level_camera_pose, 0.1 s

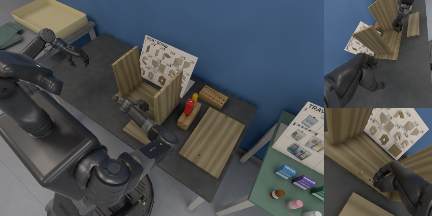R -133 976 640, 0 100 -1, 54 1 84, 0, tips 15 40 124, 24 54 125, 6 55 125, -10 40 64, -21 39 58. L -493 777 846, 0 100 0, -100 0 -9, 50, tips 15 -14 125, 21 -79 126, 4 -79 126, -13 -80 122, -28 -82 109. Base. Camera 1050, 0 83 56, 100 0 0
R467744410500600499554501584000t500500500i500500500m500500500r500500500l500500500 L377694461500600500400500491050t500500500i500500500m500500500r500500500l500500500 B500500500

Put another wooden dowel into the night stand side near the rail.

R468748414500600499554501584000t500502499i500499500m500499499
